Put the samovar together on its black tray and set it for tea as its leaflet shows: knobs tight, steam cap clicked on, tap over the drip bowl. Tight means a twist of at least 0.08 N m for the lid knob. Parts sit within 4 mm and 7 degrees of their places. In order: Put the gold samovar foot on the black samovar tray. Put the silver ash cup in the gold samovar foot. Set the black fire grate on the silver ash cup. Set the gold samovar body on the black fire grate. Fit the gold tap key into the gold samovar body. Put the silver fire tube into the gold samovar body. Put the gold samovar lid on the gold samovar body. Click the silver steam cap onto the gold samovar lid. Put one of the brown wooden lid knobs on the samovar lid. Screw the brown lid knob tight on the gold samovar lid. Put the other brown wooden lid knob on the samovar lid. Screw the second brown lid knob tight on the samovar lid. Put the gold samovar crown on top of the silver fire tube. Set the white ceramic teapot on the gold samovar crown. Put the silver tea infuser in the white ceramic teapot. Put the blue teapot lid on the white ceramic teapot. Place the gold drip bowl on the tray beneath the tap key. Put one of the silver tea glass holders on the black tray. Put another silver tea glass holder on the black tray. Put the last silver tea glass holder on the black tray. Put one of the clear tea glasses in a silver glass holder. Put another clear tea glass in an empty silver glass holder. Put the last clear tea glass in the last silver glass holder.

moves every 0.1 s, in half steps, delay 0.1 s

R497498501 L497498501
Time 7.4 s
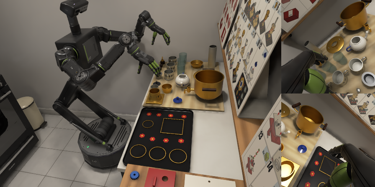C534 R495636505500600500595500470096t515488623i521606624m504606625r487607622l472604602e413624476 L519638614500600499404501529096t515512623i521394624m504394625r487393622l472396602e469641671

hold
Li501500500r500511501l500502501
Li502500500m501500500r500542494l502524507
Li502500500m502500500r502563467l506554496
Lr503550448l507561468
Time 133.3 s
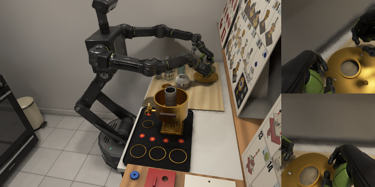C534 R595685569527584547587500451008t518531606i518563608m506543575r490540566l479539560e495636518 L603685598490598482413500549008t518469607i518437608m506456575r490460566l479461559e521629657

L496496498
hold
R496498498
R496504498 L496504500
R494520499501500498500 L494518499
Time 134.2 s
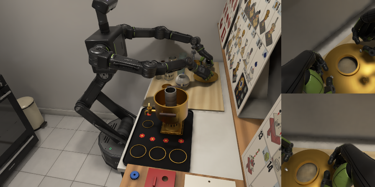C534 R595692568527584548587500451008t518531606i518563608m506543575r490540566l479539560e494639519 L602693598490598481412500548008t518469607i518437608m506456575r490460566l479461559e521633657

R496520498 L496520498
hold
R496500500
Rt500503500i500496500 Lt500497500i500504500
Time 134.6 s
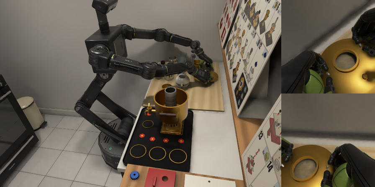C534 R595697568528583548587499451007t518531606i518563608m506543575r490540566l479539560e493642521 L602698598490598481412501548008t518469607i518437608m506456575r490460566l479461559e520636655

Rt500505500i500495500 L498498499t500495500i501505500
R496500498i500495500 Li501505500
Ri501495500 Li501505500
Ri501495500 Li500505500
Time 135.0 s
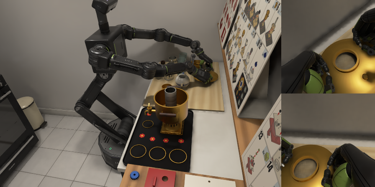C534 R595697569528583548587499451001t518535606i518558608m506543575r490540566l479539560e493642521 L602698598490598481412501548001t518465607i519442608m506456575r490460566l479461559e520637655

Rt500501500i501495500 Lt500499500i500505500
Rt500499500i500498499l500500499 Lt500501499i500503498
Rt501508495i502491494m500500497r500500498l500500498 Lt501492494i502510493m500500498r500500498l500500499
Rt502517489i503484488r500500497l501500497 Lt502483488i504516487m500500497r500500497l501500497
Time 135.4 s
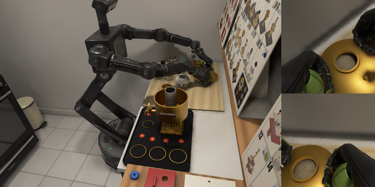C534 R595698568528583548587499451000t518536606i519554607m506543575r490540566l479539560e493642521 L602698598490598481412501548000t518464606i519446608m506456574r490460566l479461559e520637655

Rt502519488i503483487m500500497 Lm500500497
Rt501514491i501486490m500500497r500500497l501501497 Lt502487493i503513492m500500497r500500497l501499497
Rt502513492i502486491m500500497r500500497 Lt501491496i502510495m500500497r500500497
Rt503516491i504484489m500500497r500500497l500500498 Lm500500497l500500498
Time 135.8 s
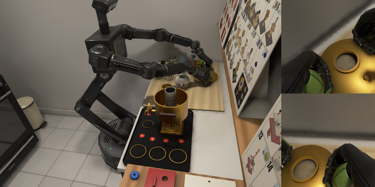C534 R595698569528583548587499451000t517538605i519554607m506544570r491540563l479540556e493642521 L602698599490598481412501548000t518463605i519447607m506456570r490460562l479460556e520637655

Rt503518489i504482487m500500497r500500497l500500498 L496496498m500500497r500500497l500500498
Rt503520487i504480485m500500497r500500497l500500498
Rt504521485i505480484m500500497l500501498 L496496498t501490495m500500497r500499497l500499498
R496488498m500500497r499501498l500501498 L496486498
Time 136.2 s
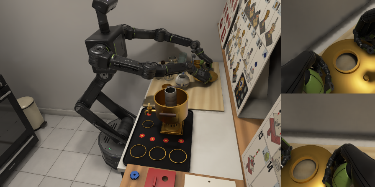C534 R595697568528583548587499451000t518538605i519554607m507544566r491540559l479540553e493642521 L602698599490598481412501548000t518463606i519447608m506456567r491460559l479460553e520637655

R496474498 L497472497m500500497l500499498
R501458487t503519488i504482486m500501498r500501498l500501498 L500458485r499499499
R504450471t503517489i504483487r500501498 L502450470
R502434461t503519487i504481485m500501499l500501499 L501436463t502489493i503511492m500499499r499499499e512464477
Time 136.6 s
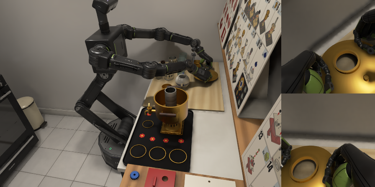C534 R595692567528583548587499451000t518538606i519554608m507544563r490541557l478541551e494639517 L603693597490598481412501548000t517463606i519447608m506456564r490459557l478459551e521633655

R500418465t503521485i505480483r500502499 L498416464t502486491i503514490r500499499
R497410468 L497408468t503484490i504516488
R496408470t503523484i505478482 L496408470t503482488i504517486r500499499
R493408471t504523484r499501500 L492408473t504480486i505519484
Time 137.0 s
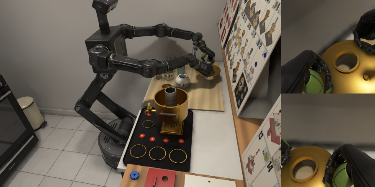C534 R596678560528583548587499451000t518538606i519553608m507545563r490542556l478542551e494632510 L603678590490598481412501548000t517463606i519447608m506455563r490458556l478458551e523626653

R491408472 L488406473t504479485i505520483
R484410473 L484408473t503477485i505522483
R478410475500500500500 L478410475e499452493
R470412478 L470412478
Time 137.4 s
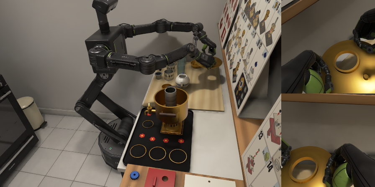C534 R594659554528583548587499451000t518538606i519553609m507545563r490543556l478542551e493623502 L601660584490598481412501548000t518463606i519447608m506455563r490457556l478458551e524617651

R465412480 L464412482
R462416483 L459416484502500501500
R458422486 L458422486t504477483i506522481
R464434488 L464436488
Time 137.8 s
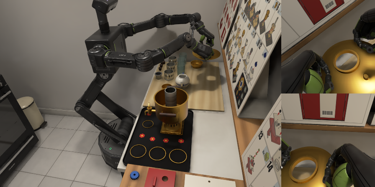C534 R586639550528583548587499451000t518538606i519553609m507545563r490543556l478542551e488612493 L594640580490598481412501548000t517462607i519447609m506455563r490457556l478458551e522605654

R472450490500500500500 L471450491500500500500
R483472495 L482470496
hold
R498496499
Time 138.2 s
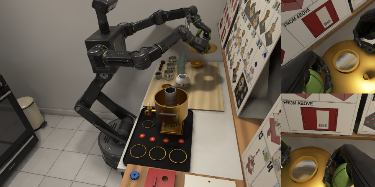C534 R581631548528583548587499451000t518538606i519553609m507545563r490543556l478542551e487608491 L589631578491598481412501548000t517462607i519447609m506455563r490457556l478458551e522602654

hold
R496496498
hold
L496496500
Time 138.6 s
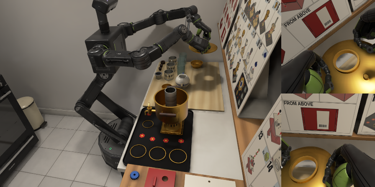C534 R582631548528583548587499451000t518538606i519553609m507545563r490543556l478542551e487608491 L589631578490598481412501548000t517462607i519447609m506455563r490457556l478458551e522602654

R496496500 L496496500
R496496500
hold
Ri506477480 L496496500
hold
B500498499
B498491493
B494479483
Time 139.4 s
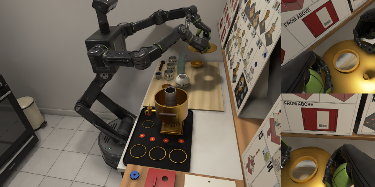C534 R581631548528583548587499451000t518538606i519553609m507545563r490543556l478542551e485608489 L589631578490598481412501548000t517462607i519447609m506455563r490457556l478458551e522602653

B490467473
B487456464
B484448457
B483443454
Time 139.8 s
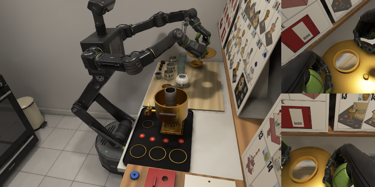C534 R569631520532583545582499443000t517538606i519553609m507545563r490543556l478542551e465608466 L579631549489598482417501556000t517462607i519447609m506455563r490457556l478458551e518602626

B482440452
B482440452
B482443453
B484449458
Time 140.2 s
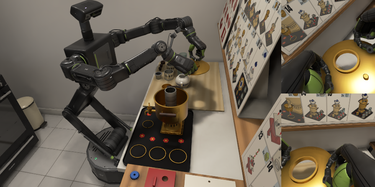C534 R543631477538583540573499432000t517538606i519553609m507545563r490543556l478542551e434608440 L557631505486598484426501567000t517462607i519447609m506455563r490457556l478458551e509602591

B487457464
B491468473
R505498509 B494479483
hold
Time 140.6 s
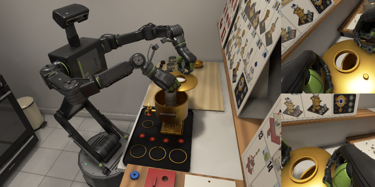C534 R522630450542583536566499425000t517538606i519553609m507545563r490543556l478542551e414608427 L538631476485598486433501574000t517462607i519447609m506455563r490457556l478458551e501602570

hold
hold
hold
hold
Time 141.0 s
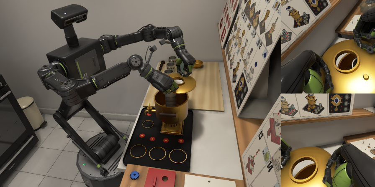C534 R523631451542583536566499425000t518538606i519553609m507545563r490543556l478542551e413608427 L539632477484598485433501574000t517462607i519447609m506455563r490457556l478458551e501602570

hold
hold
hold
hold
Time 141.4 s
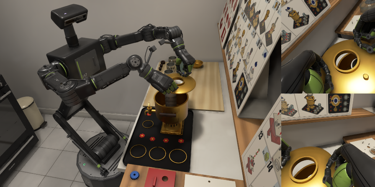C534 R521631450542583536566499425000t517538606i519553609m507545563r490543556l478542551e413608426 L538631476485598485433501574000t517462607i519447609m506455563r490457556l478458551e500602570

hold
R489496495500490500500 L479498502500490500500
R481498489500478500500 L459498504500478500500
R476500485500470500500 L446500502500470500500
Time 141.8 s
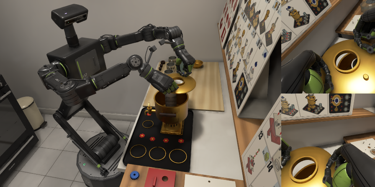C534 R521631449540583538570499428000t517538606i519553609m507545563r490543556l478542551e411609425 L536632476485598484429501571000t517462607i519447609m506455563r490457556l478458551e501602572

R476504485499468502500 L444504503502468501500t504478484i506522480
R484512486500470500500 L451512502501470503500
R491516490500474500500 L463518503501472503500
R496512494500484500500 L481512504500482500500
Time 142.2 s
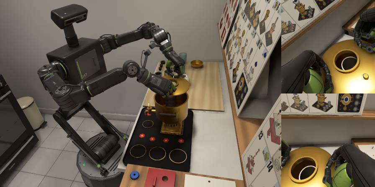C534 R517633447530584546584500446000t518538607i519553609m507545563r490543556l478542551e408613422 L526634476488598481415500553000t517462607i519447609m506455563r490457556l478458551e500600574

R498502499500494500500 L492502503500494500500
hold
hold
hold
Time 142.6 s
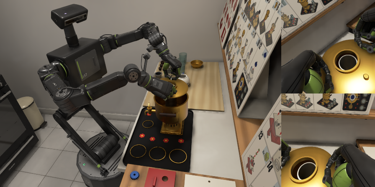C534 R517635447527584547587500450000t518538607i519553609m507545563r490543556l478542551e408614422 L524635476489598481413500548000t518462607i519447609m506455563r490457556l478458551e500600574

R498500499 L500500500
R499504497499502497500 L503504499499502497500
R499506497498502495500 L503506499498502495500
R499506497 L500506500
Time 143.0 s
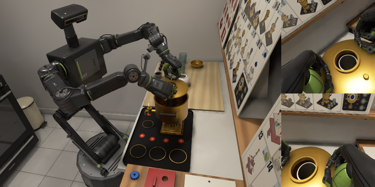C534 R517636446529584547586499450000t518538607i519553609m507545563r490543556l478542551e408615422 L525636476490598480413501549000t518462607i519447609m506455563r490457556l478458551e500600574

R498506499499502497500 L500508500499502497500
R497506501499502497500 L499508502
R496508500 L499508502
R496508500499500497500 L497508501499500497500e500500500
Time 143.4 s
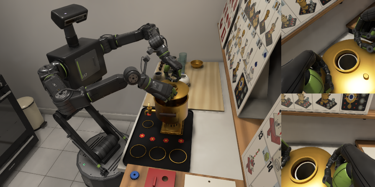C534 R517638446531584546586496449000t518538607i519553609m507545563r490543556l478542551e407616421 L525639476491598480414503550000t518462607i519447609m506455563r490457556l478458551e501602575

R497508501 L497508501
R497506501 L499506502499502497500
R497508501499500497500 L499508502
R497508501 L499508502
